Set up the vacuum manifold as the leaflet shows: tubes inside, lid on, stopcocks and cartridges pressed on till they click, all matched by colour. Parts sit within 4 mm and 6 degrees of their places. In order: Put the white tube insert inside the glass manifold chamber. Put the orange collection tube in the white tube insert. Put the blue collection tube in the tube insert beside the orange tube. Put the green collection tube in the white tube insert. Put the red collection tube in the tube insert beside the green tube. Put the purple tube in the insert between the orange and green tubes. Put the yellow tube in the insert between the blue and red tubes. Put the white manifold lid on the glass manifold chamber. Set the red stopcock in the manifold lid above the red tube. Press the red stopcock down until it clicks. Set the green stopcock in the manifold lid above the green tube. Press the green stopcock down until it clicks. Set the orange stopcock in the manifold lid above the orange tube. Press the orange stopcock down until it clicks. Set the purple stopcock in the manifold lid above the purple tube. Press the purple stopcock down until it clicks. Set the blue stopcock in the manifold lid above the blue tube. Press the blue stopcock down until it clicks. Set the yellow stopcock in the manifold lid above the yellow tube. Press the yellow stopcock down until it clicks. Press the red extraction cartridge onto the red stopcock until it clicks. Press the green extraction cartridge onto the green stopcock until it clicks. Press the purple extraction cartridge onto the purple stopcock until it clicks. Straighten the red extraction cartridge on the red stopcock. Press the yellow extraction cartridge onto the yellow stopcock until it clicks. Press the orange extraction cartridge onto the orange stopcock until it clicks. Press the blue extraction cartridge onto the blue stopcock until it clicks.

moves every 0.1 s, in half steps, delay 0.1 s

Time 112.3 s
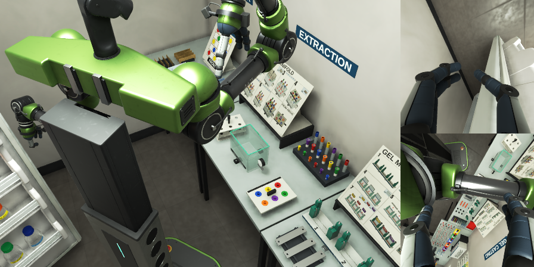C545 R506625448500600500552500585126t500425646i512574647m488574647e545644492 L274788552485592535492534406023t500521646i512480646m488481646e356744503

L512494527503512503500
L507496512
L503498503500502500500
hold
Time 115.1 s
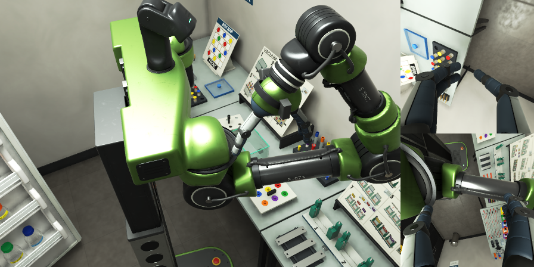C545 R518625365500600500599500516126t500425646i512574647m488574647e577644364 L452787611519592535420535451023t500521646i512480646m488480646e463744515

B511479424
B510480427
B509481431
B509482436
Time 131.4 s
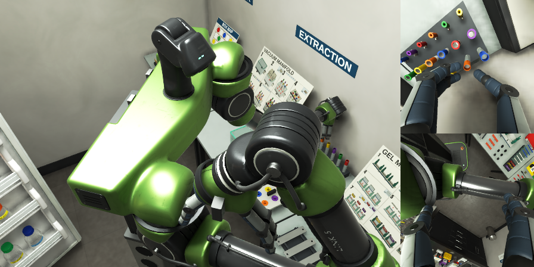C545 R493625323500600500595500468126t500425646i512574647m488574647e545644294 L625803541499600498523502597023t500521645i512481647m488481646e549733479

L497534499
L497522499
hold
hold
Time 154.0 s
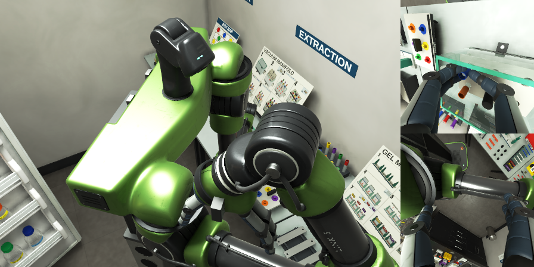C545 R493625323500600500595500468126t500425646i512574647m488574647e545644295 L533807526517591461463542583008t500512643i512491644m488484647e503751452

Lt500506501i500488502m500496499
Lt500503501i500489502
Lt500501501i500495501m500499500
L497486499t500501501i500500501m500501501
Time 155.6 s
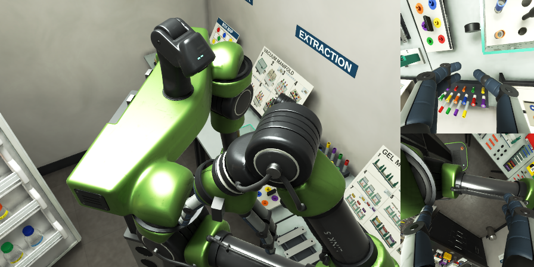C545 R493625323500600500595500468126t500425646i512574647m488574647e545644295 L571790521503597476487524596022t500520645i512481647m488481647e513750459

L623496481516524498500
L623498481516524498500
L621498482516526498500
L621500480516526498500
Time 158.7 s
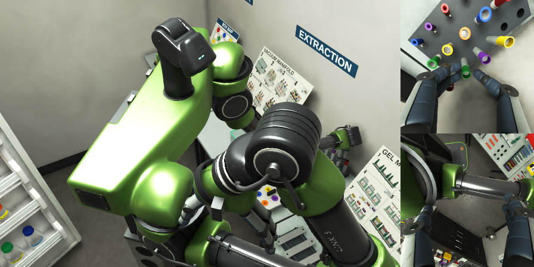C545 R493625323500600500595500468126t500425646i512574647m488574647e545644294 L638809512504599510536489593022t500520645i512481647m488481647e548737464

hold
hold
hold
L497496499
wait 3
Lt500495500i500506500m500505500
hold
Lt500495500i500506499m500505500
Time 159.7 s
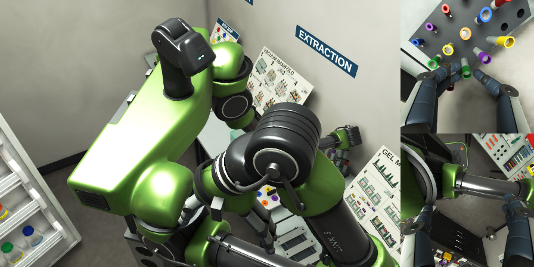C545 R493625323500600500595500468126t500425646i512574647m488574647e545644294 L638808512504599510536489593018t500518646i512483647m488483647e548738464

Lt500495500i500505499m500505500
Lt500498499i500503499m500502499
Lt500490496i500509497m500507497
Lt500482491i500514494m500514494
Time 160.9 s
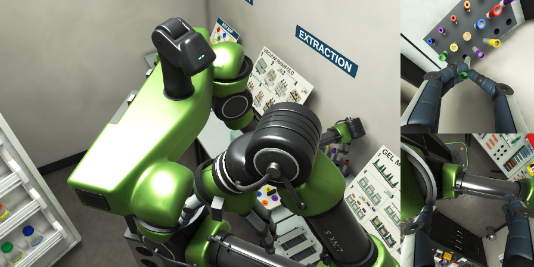C545 R493625323500600500595500468126t500425646i512574647m488574647e545644294 L634792510503599510530490595001t500509642i512493645m488488646e542741462

L399422510498478501500
L393434521496478501500
L387446530497478503500
L386456537497478503500
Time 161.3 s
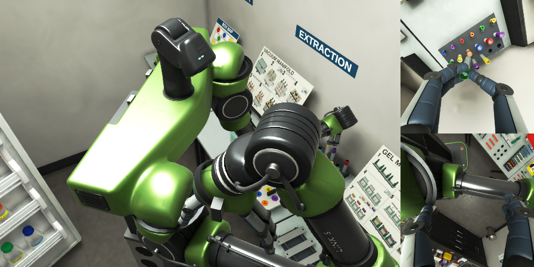C545 R493625323500600500595500468126t500425646i512574647m488574647e545644294 L616778512502600509517491598001t500509642i512493645m488488646e532745460

L384464544497478503500
L382470549498478501500
L382476551498476501500
L383480553498476501500
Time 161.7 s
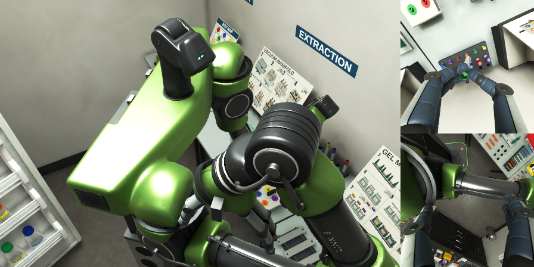C545 R493625323500600500595500468126t500425646i512574647m488574647e545644294 L596771520501600507504493600001t500509642i512493645m488488646e522748460

L385484557498478501500
L385488558498478501500
L386492560498478501500t500485493i500511495m500516493
L386496560498478501500t500488495i500509496m500514494
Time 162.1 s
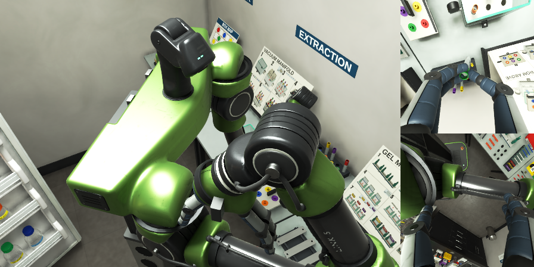C545 R493625323500600500595500468126t500425646i512574647m488574647e545644294 L575769530500600506490494599001t500509642i512493645m488488646e515750460

L389498561498478501500t500486493i500511495m500515493
L389502563498478501500t500489496i500508497m500513495
L390506565498478501500t500489495
L391510567498478501500t500486494i500510496m500514494
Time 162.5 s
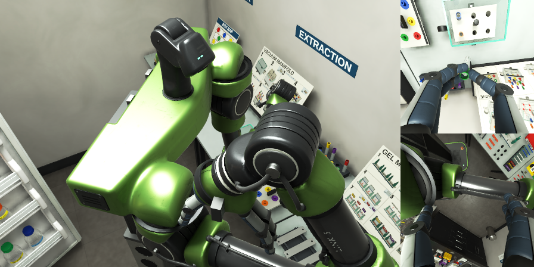C545 R493625323500600500595500468126t500425646i512574647m488574647e545644294 L555769541500600504476496597002t500509643i512493645m488488646e511750461

L393514566498480501500t500484492i500512494m500516493
L412528555500482500500t500482490i500514493m500518491
L439548536500488500500
L468560518t500482491m500519491
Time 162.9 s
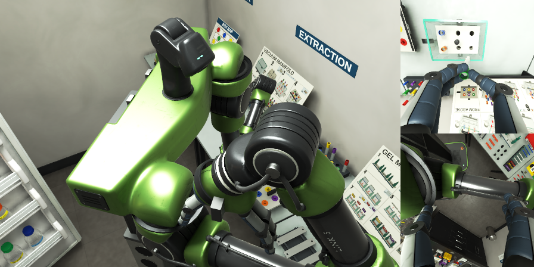C545 R493625323500600500595500468126t500425646i512574647m488574647e545644294 L538773552500600502464498593001t500508643i512493645m488488646e508750463

L487562505501498502500t500485493i500512494m500517492
L496548501t500490496i500509496m500514494
L497528499
Lt500489495
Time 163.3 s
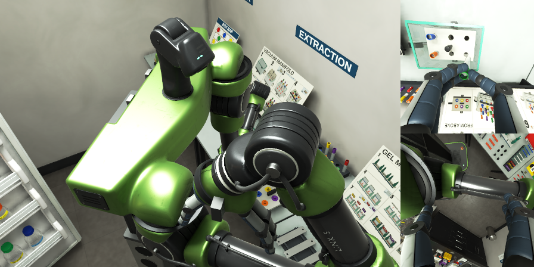C545 R493625323500600500595500468126t500425646i512574647m488574647e545644295 L535783554499600502463497593001t500509643i512493645m488488646e507750461

Li500508496
hold
hold
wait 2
L497514503493502494500
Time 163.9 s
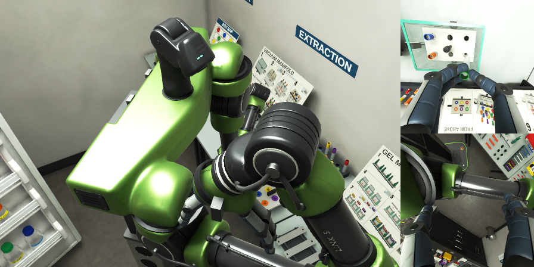C545 R493625323500600500595500468126t500425646i512574647m488574647e545644295 L535784554499600503463497593002t500509643i512493645m488488646e507750460

L494530507488506490500
L492540507486506490500
L494540507488506492500
L495534504493504494500
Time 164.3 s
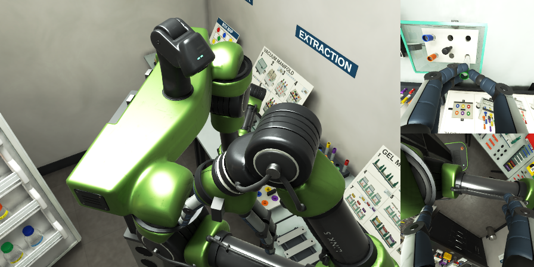C545 R493625323500600500595500468126t500425646i512574647m488574647e545644294 L534790555504600495466506594002t500509643i512493645m488488646e507750462

L498528501497504497500
L497518499500510500500
L500508500500520500500
L500502500500530500500
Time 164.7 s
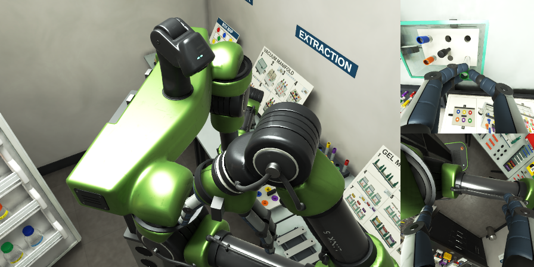C545 R493625323500600500595500468126t500425646i512574647m488574647e545644295 L534794555505600493472508596002t500509643i512493645m488488646e507750462

L501500502500536500500
L498502501500536500500
L498502501502534499500
L498506501500524500500
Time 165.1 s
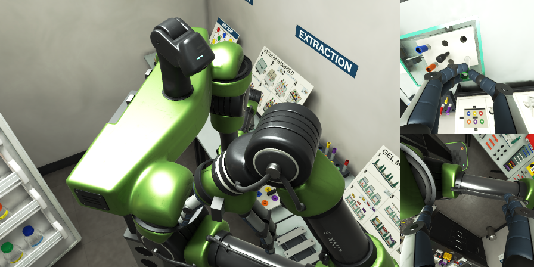C545 R493625323500600500595500468126t500425646i512574647m488574647e545644295 L535794555503600492493508599002t500509643i512493645m488488646e506750461

L498508501500516500500
hold
L497504499
hold
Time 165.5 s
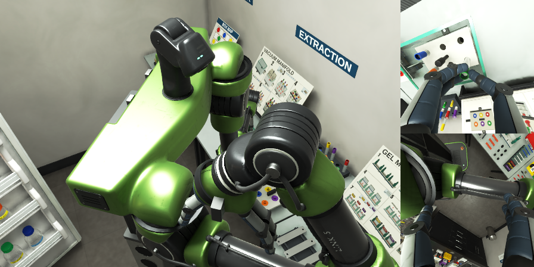C545 R493625323500600500595500468126t500425646i512574647m488574647e545644295 L535796555502600492501508600002t500509643i512493645m488488646e506750461

hold
hold
L499504498508500499500
L499512496519500499500
L498520494528500500500
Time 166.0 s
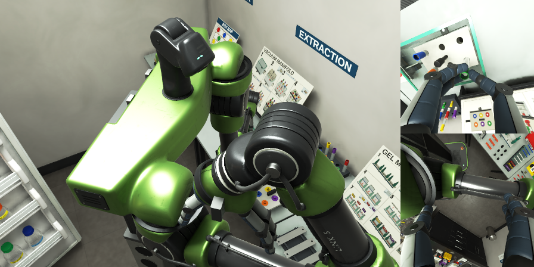C545 R493625323500600500595500468126t500425646i512574647m488574647e545644295 L535797555502600497500503600002t500509643i512493645m488488646e505751458

L498524494534500500500
L498526494534498500500
L498528494532496499500
L497520499521486499500
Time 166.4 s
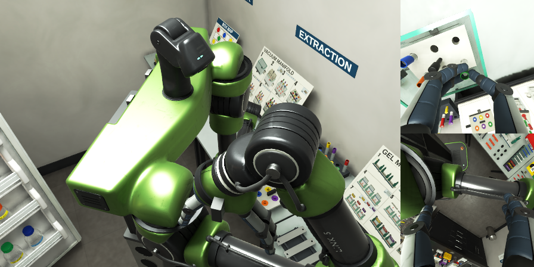C545 R493625323500600500595500468126t500425646i512574647m488574647e545644295 L535801554502599517499483599002t500510644i512493645m488488646e502751448

L497512499511474500500
L498506501503464501500t500486493i500507497
L498506501500460500500t500484492i500509497m500515494
L497506503500466500500t500482491i500510496m500517493
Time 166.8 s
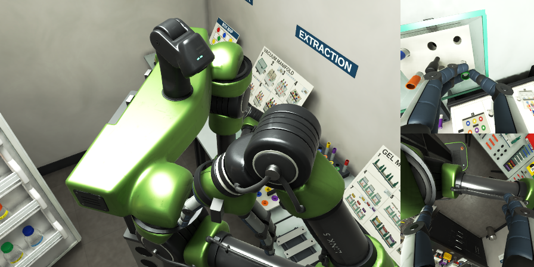C545 R493625323500600500595500468126t500425646i512574647m488574647e545644294 L535803554499598521481479596002t500510644i512494645m488488646e501751448

L497506503500478500500t500481490i500511495m500518492
L499504503501500502500
L498506501501522502500t500480489m500519491
L496508501500536500500
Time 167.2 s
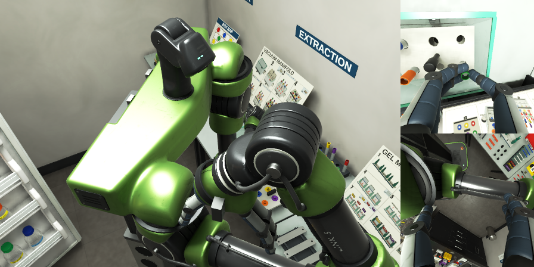C545 R493625323500600500595500468126t500425646i512574647m488574647e545644295 L535804554497598520478480595002t500510644i512494645m488488646e502751449

L497508503502542499500
L499508503502542499500
L499510503502540499500
L500508504502534499500
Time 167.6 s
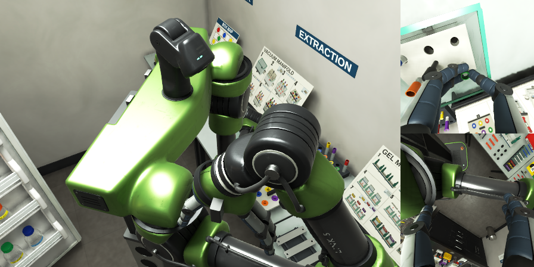C545 R493625323500600500595500468126t500425646i512574647m488574647e545644295 L535805555503598520502480598002t500510644i512494645m488488646e501751446

L500508504502526499500
hold
L499504503500506500500
hold
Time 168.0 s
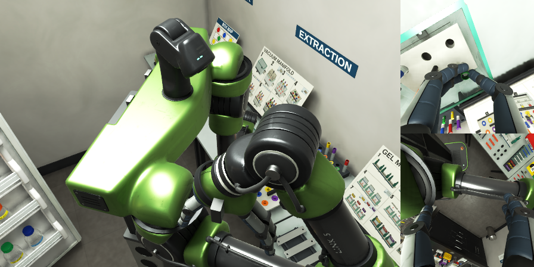C545 R493625322500600500595500468126t500425646i512574647m488574647e545644295 L535806555506598520513479597002t500510644i512494645m488488646e501751446

hold
L499504503
Lt500485492i500508496m500515494
Lt500495498i500503499m500505498
Lt500501500i500499500m500499500
Lt500502500i500498500m500498500
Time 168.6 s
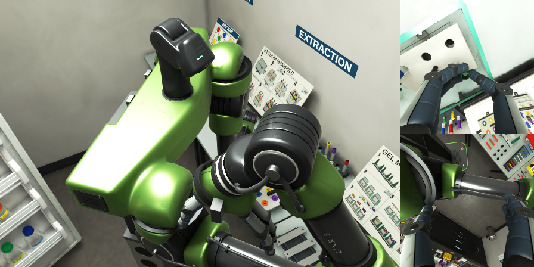C545 R493625322500600500595500468126t500425646i512574647m488574647e545644295 L535806555506598520514479597003t500510644i512493645m488487646e501751445

Lt500504500i500496500m500497500
Lt500505500i500496500m500496500
Lt500509501i500489501m500494500
Lt500511502i500487502m500494501
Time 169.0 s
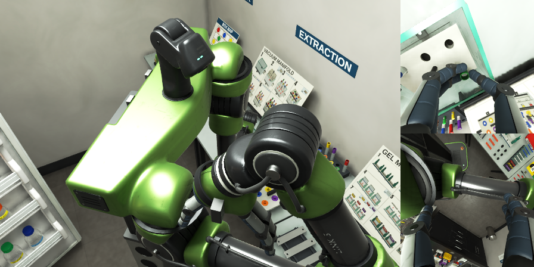C545 R493625322500600500595500468126t500425646i512574647m488574647e545644294 L535806555506598521514479597008t500511643i512490645m488483646e501751445

Lt500513503i500487502m500494501
Lt500514503i500494501m500494501
L496498506t500515504i500500501
L497476508t500515504i500502500m500495501
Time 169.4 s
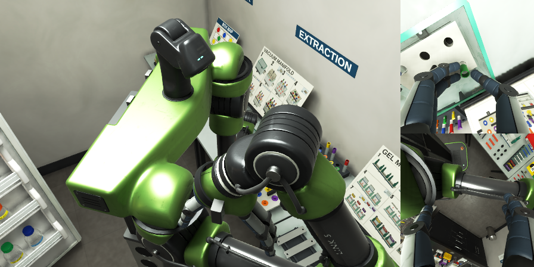C545 R493625322500600500595500468126t500425646i512574647m488574647e545644294 L535806554506598521514479597020t500516644i512479647m488479646e501751445

L497450508t500514504
L504428505t500513503
L519422495496500500500i500501500m500503500
L552438478t500506500m500505499
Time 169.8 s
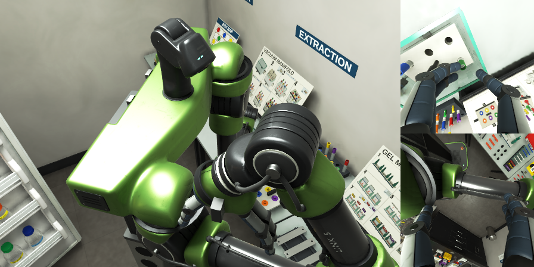C545 R493625323500600500595500468126t500425646i512574647m488574647e545644295 L536795554505598520514479597034t500530648i512480647m488476647e501751446

L585464459494502502500t500494499
L604488448493502503500t500490498m500503500
L612502445492504501500
L612508445492502501500t500495499
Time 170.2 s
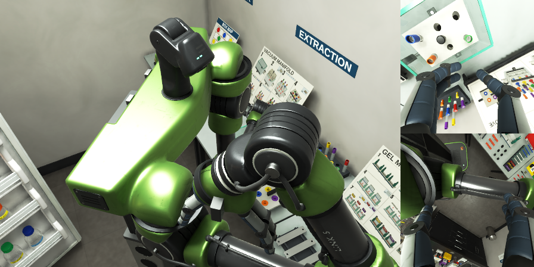C545 R493625323500600500595500468126t500425646i512574647m488574647e545644295 L553791546504599516516483597025t500523646i512481647m488481647e501751448

L612510445494502500500
L610510446494502500500
L610510446494504500500t500499500
L612508445492504501500
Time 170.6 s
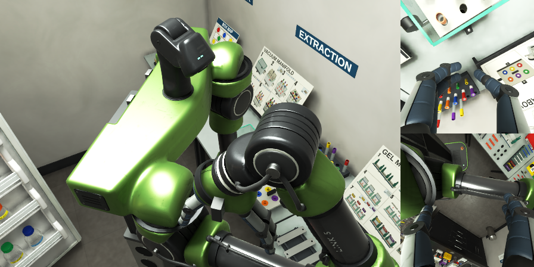C545 R493625323500600500595500468126t500425646i512574647m488574647e545644294 L574793536503599513517487598023t500521646i512481647m488481647e506751453

L614506444492504501500
L612504445492502501500
L612502445494502500500
L612502445494502500500
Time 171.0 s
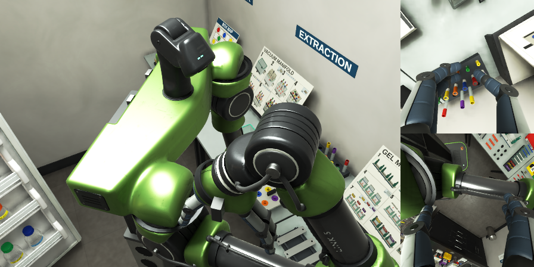C545 R493625323500600500595500468126t500425646i512574647m488574647e545644294 L595795526502600508519491598022t500520646i512481647m488481647e517749458

L612500445494504500500
L610500446492504501500
L610498446492504501500
L612500445492502501500
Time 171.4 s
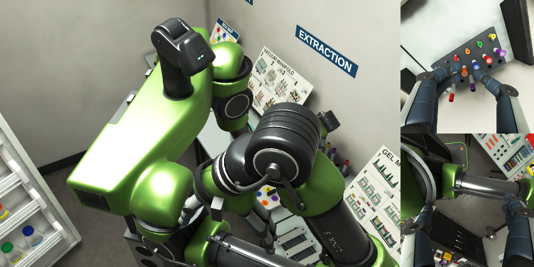C545 R493625323500600500595500468126t500425646i512574647m488574647e545644294 L615795516501600504521496598022t500520646i512481647m488481647e532745462

L612500445494502500500
L608504446494502502500
L600512449494502502500
L577522460494502500500
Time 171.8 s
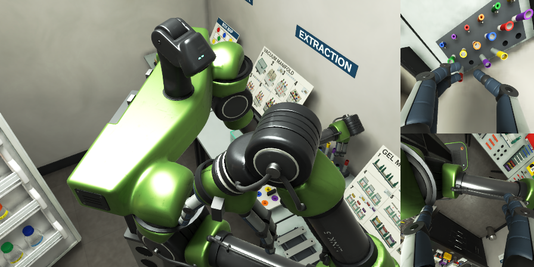C545 R493625323500600500595500468126t500425646i512574647m488574647e545644294 L635796506499600500522500597022t500520646i512481647m488481647e549737463

L550530473496502500500
L521524488
L507510495
hold
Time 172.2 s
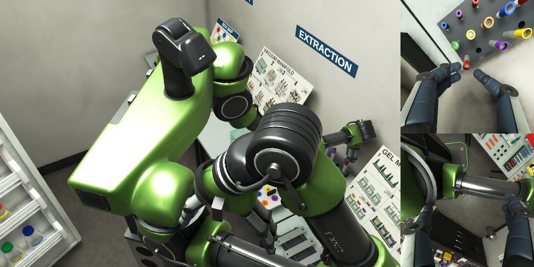C545 R493625323500600500595500468126t500425646i512574647m488574647e545644294 L642801502499600499523502597022t500520646i512481647m488481647e555733464

hold
hold
hold
hold
L496516500
